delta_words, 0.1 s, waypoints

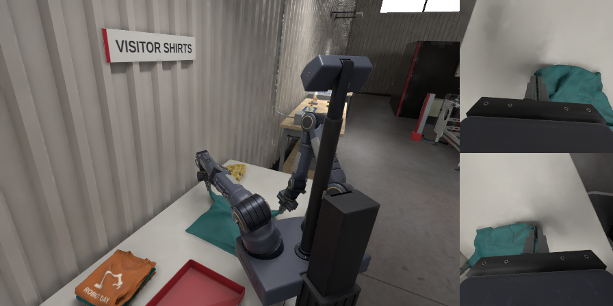R 316 816 1133, -18 94 29, 51 34 -79, 5. L -98 818 1347, 17 99 1, 98 -17 5, 2. Base. Camera 889, 2 39 92, 100 -4 0

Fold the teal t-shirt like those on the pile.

R away 1 open 2 L right 1 tipaway 0 close 2 B500500500
